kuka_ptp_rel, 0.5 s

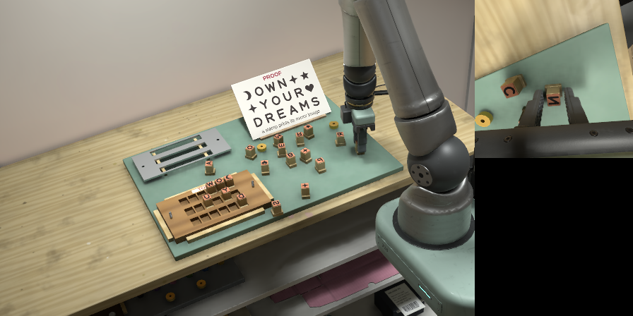R joints 72 24 -28 134 27 26 -104, -2 -354 45, 0 0 -100, 30 95 0, 30. Torso joints 514. Base. Camera 726 836 1107, -25 -75 -61, -91 40 -12

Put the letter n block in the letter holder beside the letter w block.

PTP_REL {A1 -1.55, A2 -1.49, A3 -1.52, A4 -0.01, A5 -1.67, A6 1.43, A7 1.65}
GRIP(0.0)
